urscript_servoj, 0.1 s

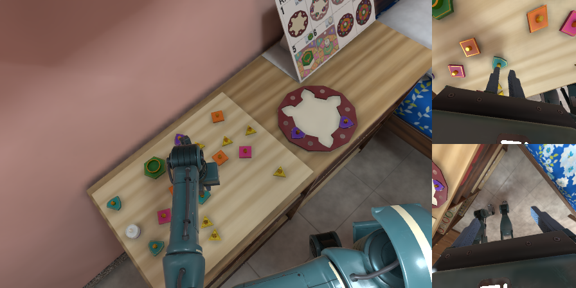R joints 105 52 -88 121 -75 97 -110, 371 -189 1053, 0 0 -100, 0 -100 0, 110. L joints 88 105 -98 106 89 -79 1, 289 544 903, 1 -1 -100, -1 -100 1, 20. Torso joints 389. Base. Camera 37 441 1668, 45 7 -89, -8 -99 -11
servoj([1.8355, 0.9086, -1.5391, 2.1034, -1.3065, 1.6926, -1.9277]) # right
rq_move(0) # right
servoj([1.5330, 1.8257, -1.7116, 1.8458, 1.5459, -1.3849, 0.0089]) # left
rq_move(209) # left
set_torso([0.389])
set_base([0.000, 0.000, 0.0000])

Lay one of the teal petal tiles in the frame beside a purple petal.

servoj([1.5145, 1.8305, -1.7319, 1.8149, 1.5380, -1.3452, -0.0184]) # left
set_base([0.000, 0.000, 0.0001])
